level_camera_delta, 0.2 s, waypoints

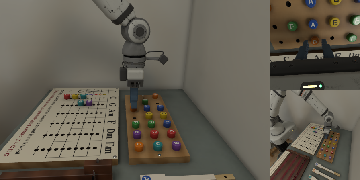R 0 273 585, 0 100 0, 7 0 -100, 34. Camera 305, 1 37 93, 100 -2 0

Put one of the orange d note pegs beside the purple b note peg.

R501512500500500500500
